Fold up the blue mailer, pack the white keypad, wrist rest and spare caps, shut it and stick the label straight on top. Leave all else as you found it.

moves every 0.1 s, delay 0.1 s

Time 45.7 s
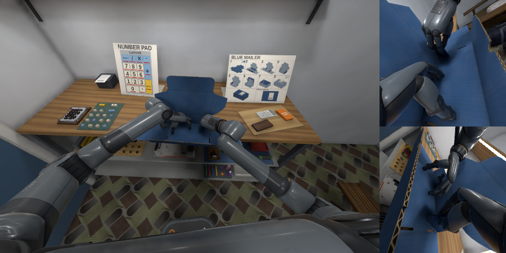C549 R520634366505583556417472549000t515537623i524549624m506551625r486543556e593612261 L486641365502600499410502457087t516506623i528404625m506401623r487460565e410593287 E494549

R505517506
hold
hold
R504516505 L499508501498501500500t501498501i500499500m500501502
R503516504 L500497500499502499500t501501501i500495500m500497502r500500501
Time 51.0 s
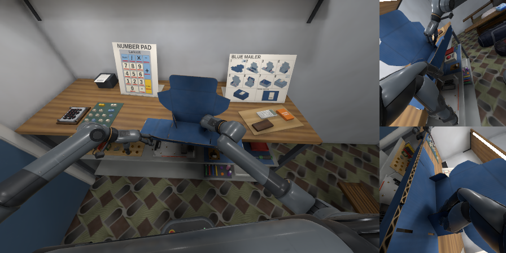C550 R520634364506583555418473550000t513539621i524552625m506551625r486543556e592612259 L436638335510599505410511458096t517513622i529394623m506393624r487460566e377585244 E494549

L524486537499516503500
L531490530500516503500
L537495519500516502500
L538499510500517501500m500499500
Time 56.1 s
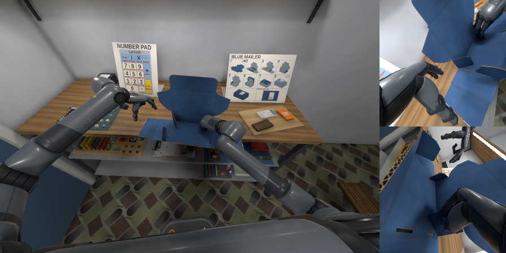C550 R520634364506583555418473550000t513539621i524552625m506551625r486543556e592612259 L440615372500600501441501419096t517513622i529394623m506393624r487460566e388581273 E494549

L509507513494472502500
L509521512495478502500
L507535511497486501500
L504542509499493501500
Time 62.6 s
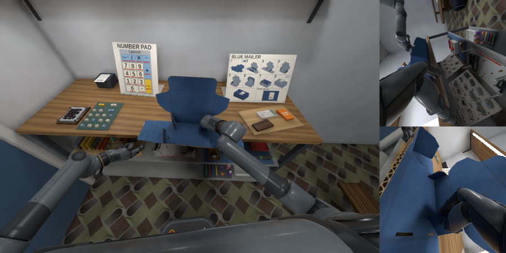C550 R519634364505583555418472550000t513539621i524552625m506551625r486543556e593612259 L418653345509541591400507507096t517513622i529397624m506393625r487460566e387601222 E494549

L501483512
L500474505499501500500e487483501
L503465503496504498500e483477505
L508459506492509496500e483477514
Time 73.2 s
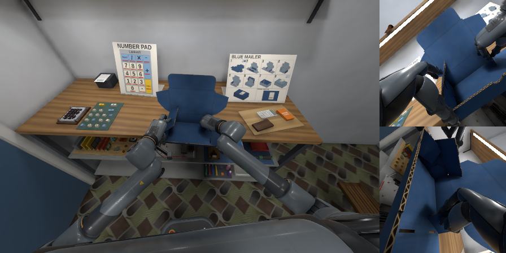C550 R520634365505583555418472550000t511539621i524551625m506552626r486543556e593612259 L469621347508586551488551415096t517514621i529392623m506393625r487460566e408618236 E494549

L506506518494500502500t501499501
L510508512491501502500
L513509507488501503500t501497501
L513510506487501505500
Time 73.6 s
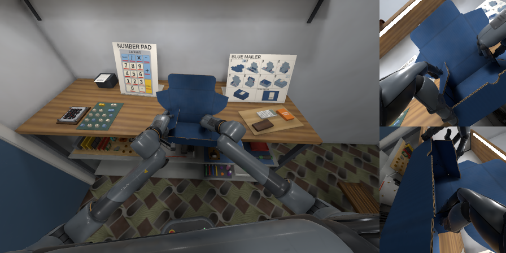C550 R520634365505583555418472550000t511539621i524551625m506552626r486543556e593612259 L472621353507589545487546412096t517515621i529392623m506393625r487460566e410617245 E494549

L511511506488500507500
L509512506488500509500t501497501
L506512506487500509500
L503511505487500508500
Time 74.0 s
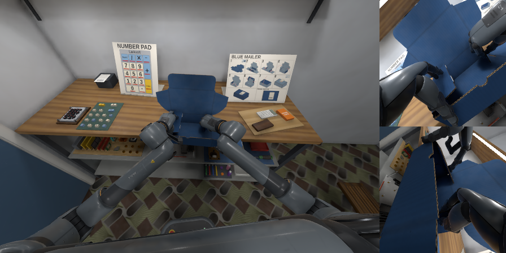C549 R520634365505583555418472550000t511539621i524551625m506552626r486543556e593612260 L476624354500595531484530406096t517514621i529392623m506393624r487460566e414616256 E494549

L501511505487500507500t501497501i500498499
L500511505487500507500i500501500m500502501
L498510505487500506500m500503501
L494508505487499504500
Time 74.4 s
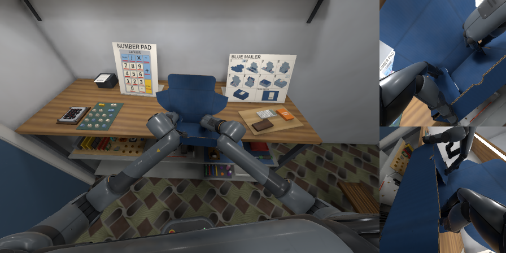C549 R519634365505583555418472550000t511539621i524551624m506552626r486543556e592612260 L477626354490598516481514403096t517513621i529395624m506391624r487460566e417614265 E494549

L491509505488499502500t501497501m500504501
L489510505492499501500
L489511504495499501500m500504501
L490512503t500499500m500504501
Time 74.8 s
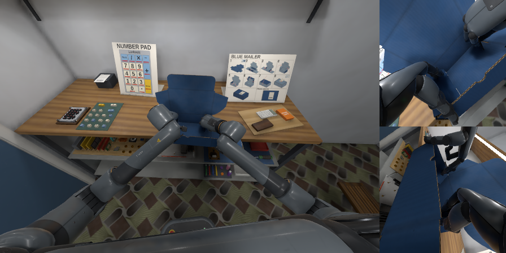C550 R519634365505583555418472549000t511539621i524551624m506552626r486543556e592612259 L475627355487599504481501402096t518512622i529398625m506391624r487460566e419612269 E494549

L491512503t499498500m500505501
R499514502 Lt498497500
L494509503t498497501
Lt497499500
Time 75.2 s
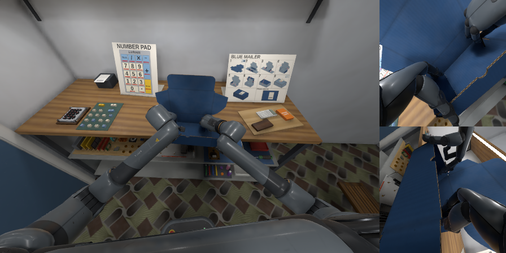C549 R519634365505583555418472549000t511539621i524551624m506552626r486543556e592612260 L473628355487599503481500402096t519516620i529398625m506391624r487460566e418613268 E494549

R500514501 Lt497501500m500506502
R501514501 L495508503t497501499
Lt497500500
hold
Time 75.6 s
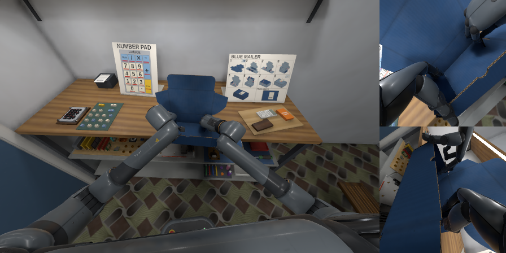C549 R519634365505583555418472550000t511539621i524551624m506552626r486543556e592612260 L473628355487599503481501402096t517518619i529398625m506393625r487460566e418613268 E494549

Lt500487504i500497499m500504500
Lm500507501
Lt501489504i499507502
Lt501493503i499507502
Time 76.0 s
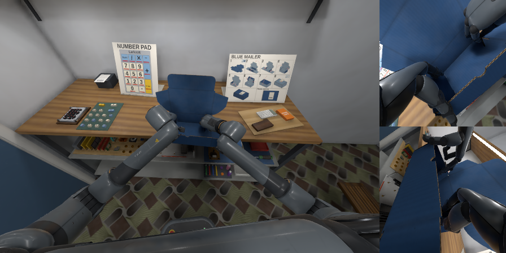C549 R519634365505583555418472550000t511539621i524551624m506552626r486543556e592612260 L473628355487599503481501402096t515513620i529397625m506393624r487460566e418613268 E494549

Li499507502
Lt501495502i499507501
Li499507501m499506501
Li499507501m500505501
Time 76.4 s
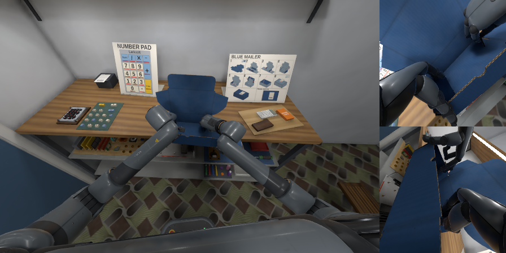C549 R519634365505583555418472550000t511539621i524551624m506552626r486543556e592612260 L473628355487599503481501402096t515513620i528408627m506393625r487460566e418613268 E494549

hold
hold
L497507502i500504500
L498507501
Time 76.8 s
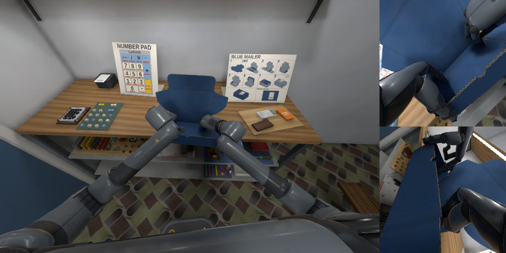C550 R519634365505583555418472549000t511539621i524551624m506552626r486543556e592612259 L473628355487599503481501402087t516508623i527414628m506394625r487460566e418613268 E494549

L498507500i500503500m500503501
L498507499i500504500
hold
Li500503500
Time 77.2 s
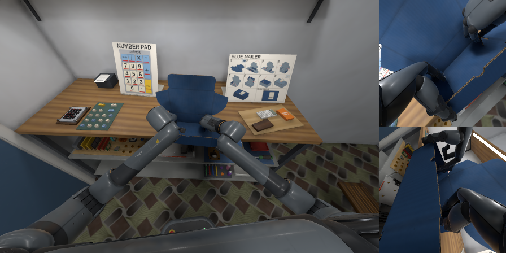C550 R519634364505583555418472550000t511539621i524551624m506552626r486543556e592612259 L474629354487599503481500402085t516508622i527419628m506394625r487460566e418613267 E494549

R500502502500500500500 L500501502500500500500i500502500
Li500502500
L498503502m500502500
hold
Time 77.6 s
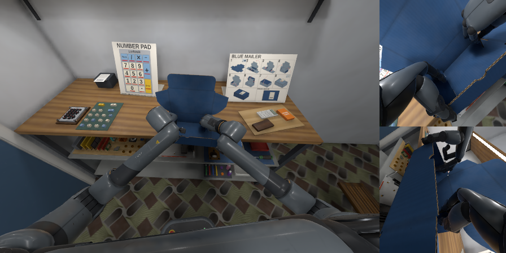C550 R519634364505583556418472549000t512539622i524551624m506552626r486543556e592612258 L474628354487599504481501402083t516508622i526421628m506395625r487460566e418613266 E494549

hold
R500509500497500500500 L495506496497505502500
R500514499496500500500 L492508491496511503500
R501515499 L491507490497515502500m500503501
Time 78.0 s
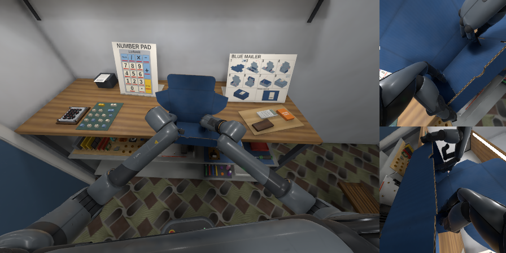C550 R519634364505584555418472550000t512539621i524551624m506552626r486543556e592612259 L473629352486599503475499403084t516508622i526422628m506394625r487460566e417613266 E494549

L493505493498518501500
L494504497499521501500
L496503500499515501500
R500514500
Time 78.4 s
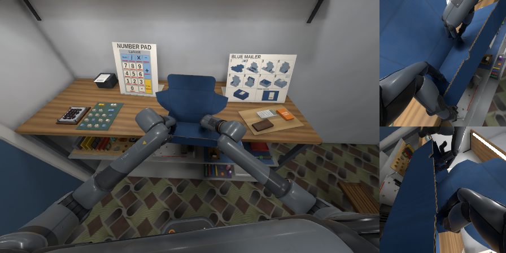C550 R520634364505583555418472549000t511539621i524551624m506552626r486543556e593612259 L471630350485599506450498414082t516508622i526422628m506396626r487460566e410611263 E494549

Lm500502500
R500501502500500500500 L500501502500500500500
hold
hold
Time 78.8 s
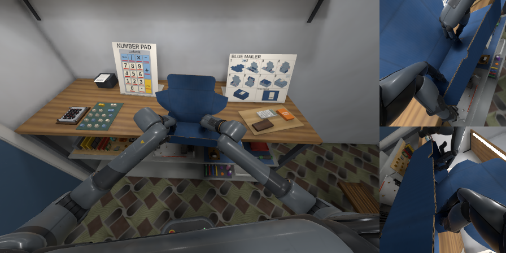C550 R519634364505583555418472549000t512539621i524551624m506552626r486543556e593612259 L471630349485599507448498415082t516508622i526422628m506397625r487460566e409610263 E494549

Lm500501501
Lm500502501
hold
R500503501
R500508500498500500500 L497501501500512501500
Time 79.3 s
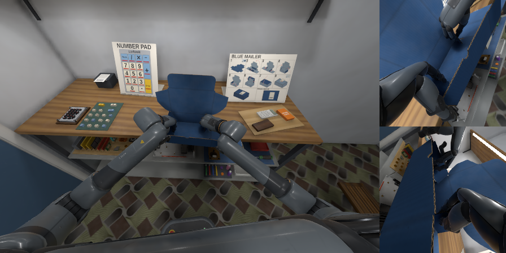C550 R519634364505583555418472549000t512539621i524551624m506552626r486543556e593612259 L471630349485599507448498415082t516508622i526422628m506398626r487460566e409610263 E494549

R501514498497500500500 L494501501500529501500m500502500
R501515498 L492500502500535500500
L493500504500531500500m500502500
L494501506500529500500i500500499
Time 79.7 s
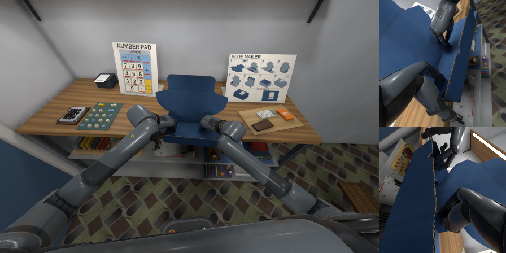C550 R520634364505583555418472549000t511539621i524551624m506552626r486543556e593612259 L469630350487598512423498437081t516508622i526421628m506399626r487460566e402606264 E494549

L495501507499529500500
L495501509499528500500i500501500
L495501511499528500500
L496501511499526500500
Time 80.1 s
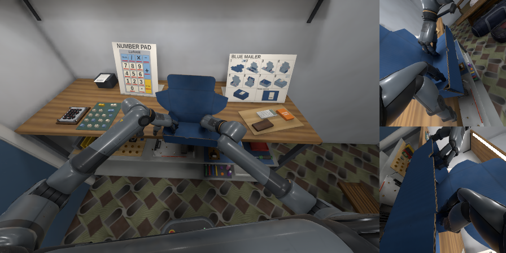C550 R520634364505583555418472549000t511539621i524551624m506553626r486543556e593612259 L467630352493598516403498475082t516508622i527419627m506400626r487460566e398599269 E494549

L497501511499522499500
L498501508500514499500
R500514500 L499501505500506500500
hold
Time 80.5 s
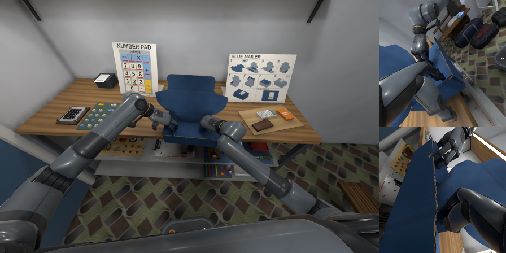C550 R520634364505583555418472549000t511539621i524551624m506553626r486543556e593612259 L466630356500599517400499506083t516508622i527417628m506400626r487460566e400594276 E494549

hold
hold
L499502505
L499502507
L499502510499500501500
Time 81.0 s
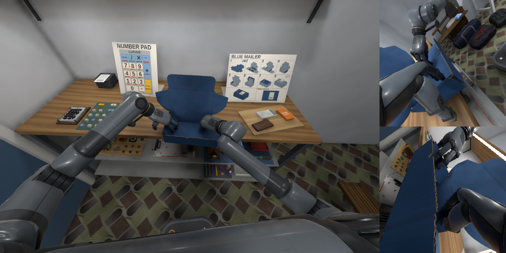C550 R520634364505583555418472549000t511539621i524551624m506553626r486543556e593612259 L466630356500599517400498507083t516508622i527417628m506400626r487460566e400594277 E494549

L499502511499501501500
L499502511499501500500
L499503511
L499503511
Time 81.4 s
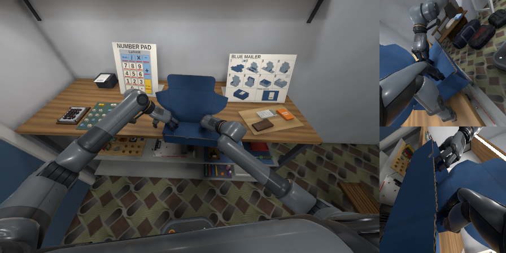C550 R520634364505583555418472549000t511539621i524551624m506553626r486543556e593612259 L466630360500599516400498508083t516508622i527417628m506400626r487460566e402593280 E494549

L499502510
hold
L498503504499500501500
hold
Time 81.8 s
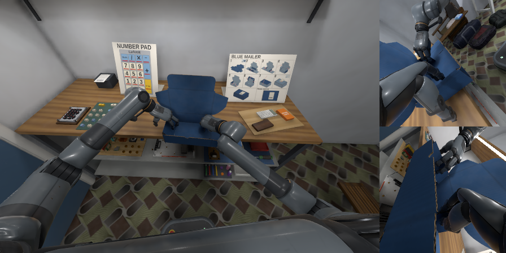C550 R520634364505583555418472549000t511539621i524551624m506553626r486543556e593612259 L466630362500599516400499508083t516508622i527417628m506400626r487460566e404592282 E494549

hold
Lt501490501i500497499m500503499
Lt502485502m500507500
Lt502488502i500497499m500507500
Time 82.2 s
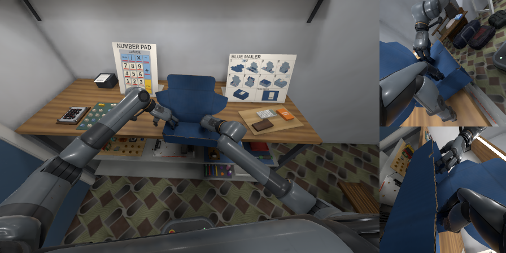C550 R520634364505583555418472549000t511539621i524551624m506553626r486543556e593612259 L466630362500599515400498509081t517506623i527415627m506401626r487460566e404592283 E494549

L500502502t502488502i500504500m500507500
Lt502488501i499507500m500507500
Lt501488501m500507500
Lt501488500m500507499
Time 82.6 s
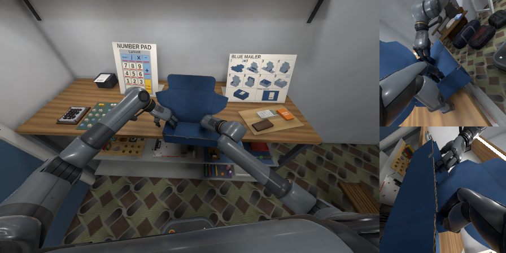C550 R520634364505583555418472549000t511539621i524551624m506552626r486543556e593612259 L466630362499599515400498508060t519489625i527414627m506411626r487460566e404592283 E494549

Lt502488499m500507499
Lt502488499m500507499
Lt502488499m500507499
Lt501489499
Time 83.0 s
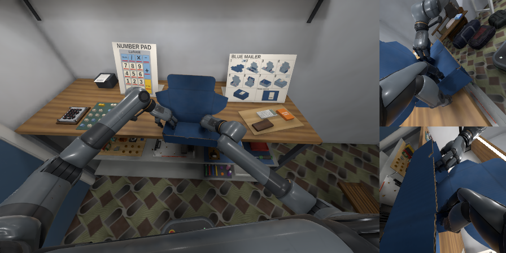C550 R520634364505583555418472549000t511539621i524551624m506553626r486543556e593612259 L466630362499599515400498508041t521474625i527415627m506417625r487460566e404592283 E494549

Lt501491499
L498502502500500500500t495500499i501489498m500500499
R500514500497501500500 Lt495497500
hold
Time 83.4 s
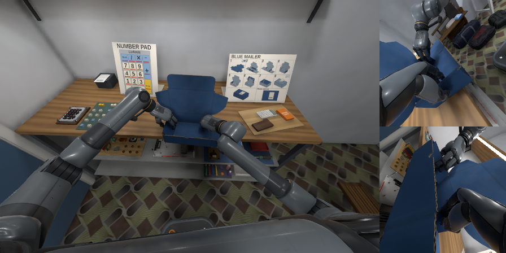C550 R519634364505583555418472549000t511539621i524551624m506553626r486543556e593612259 L466630362499599515400498509031t521464624i527414626m506418625r487460566e404592283 E494549

Lt498498500m500500501
Lt499496500m500500501
Lt500496500
Lm500501500
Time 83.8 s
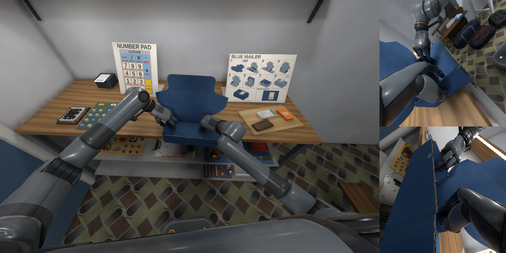C550 R520634364505583555418472550000t511539621i524551624m506553626r486543556e593612259 L466630362499599515400498509035t517462624i528405625m506416625r487460566e404592282 E494549

Lt501498498i500502500m500502499
Lt501496497i500504500m500504499r500500499
Lt501495498i500505501m500505500r500500498
Lt500496499m500505500
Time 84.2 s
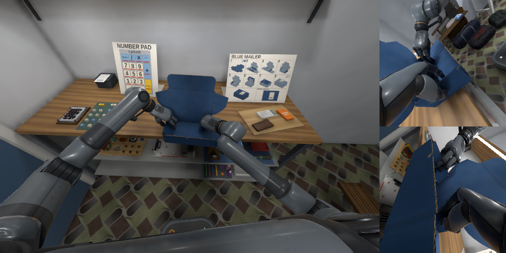C550 R520634364505583555418472550000t511539621i524551624m506553626r486543556e593612259 L466630362499599515400498509031t517459623i528407625m506416624r487460566e404592282 E494549

Lt500495499r500500498
Lt500494498i500502500m500505499
Lt501493498m500506499r500499498
Lt501492497i500502500
L500501502499500497500t501491497m500507499
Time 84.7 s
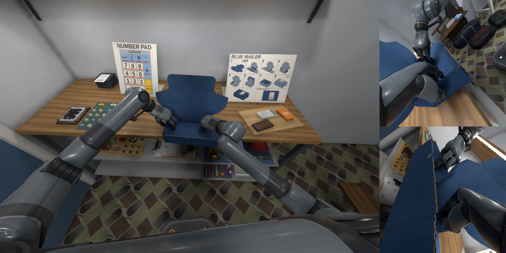C550 R520634364505583555418472550000t511539621i524551624m506553626r486543556e593612259 L466630362499599515400498509027t517458623i527412625m506417625r487459563e404592282 E494549

L500501503497501494500i500502500r500500499
L499501503496501490500t501490496i500502500m500508499
L499502503495501488500t501489496i500502500r500500499
L499502504494501487500t501488495i500503500m500508498r500500499
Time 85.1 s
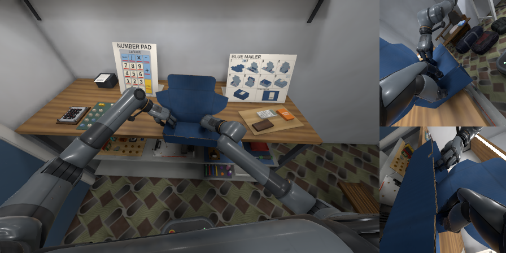C550 R520634364505583555418472550000t511539621i524551624m506552626r486543556e593612259 L465630363511599511401510509024t517457623i527414625m506418625r487459562e405592282 E494549

L499502505494501486500t502487495m500508498r500500499
L500503505494501486500t502486495i500503500m500509498r500500499
L500503505494501487500t501485494i500503500m500509498
L500503505494500487500t501484493m500510498r500499498
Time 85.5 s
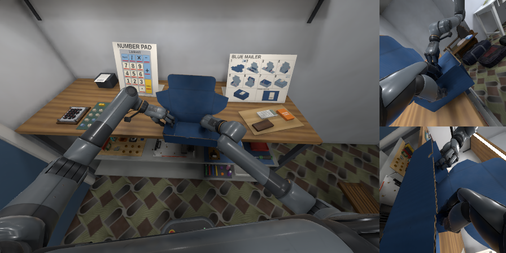C550 R520634364505583555418472550000t511539621i524551624m506552626r486543556e593612259 L465631363530595502405530510020t518456622i527417625m506420624r487459561e407594283 E494549

L500504505494500488500t501482493i500504500m500511498
L501503504496500494500
L503503504498500502500
L505502504499500506500
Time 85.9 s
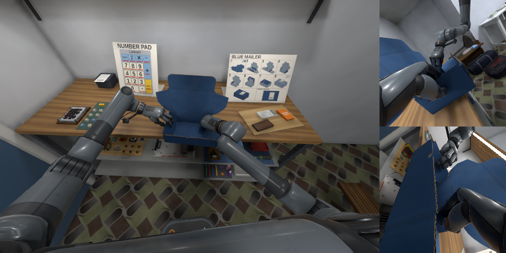C550 R520634364505583555418472550000t511539621i524551624m506552626r486543556e593612259 L465631364542591497410542508018t518454623i527420625m506421624r487458560e410594285 E494549

L506502503499499506500
hold
Lt501482491m500511497
L504503503499500501500t501481491i500502499
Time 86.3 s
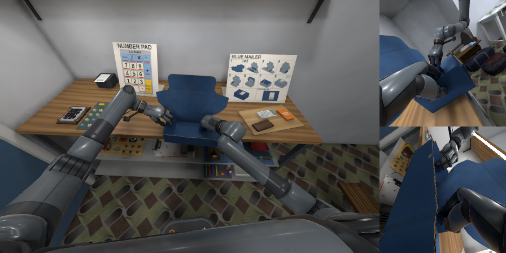C550 R520634364506583555418472550000t511539621i524551624m506552626r486543556e593612259 L465630364536593497407536508017t518455623i527420625m506421624r487458558e410593285 E494549

Lt501477491i500505499m500514497
Lt502476490i500506499m500515496
Lt502475489r500500499
L504506503t502477490i500504500
L503509503t501482493i500501500m500512498r500499498
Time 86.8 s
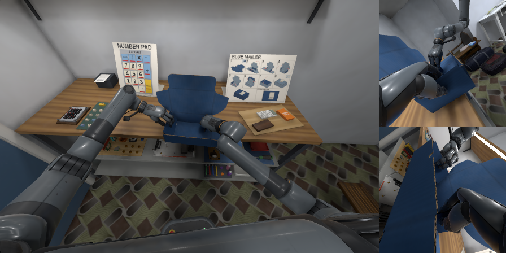C550 R520634364506583555418472550000t511539621i524551624m506552626r486543556e593612259 L465630364536593497407536508015t517454623i526421625m506422624r487458559e410593286 E494549

L502514503t500487495i500499500m500510498
L502519503t500490496m500509498
L503522503499500501500t501491496i500499500m500509498
L504523502t501493498m500509499
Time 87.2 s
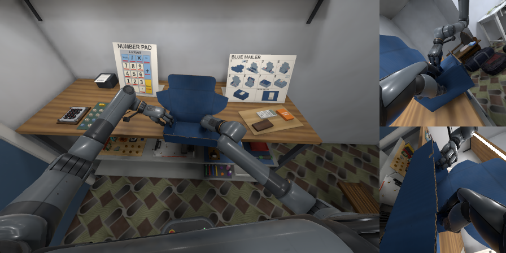C549 R520634365506583555418472550000t511539621i524551624m506553626r486543556e593612260 L464631365537593497407537508015t517451623i527419625m506419625r486457557e410593287 E494549

L504520502t501495498i500499500
Lm500510499
L504516501t501496498
L504516501
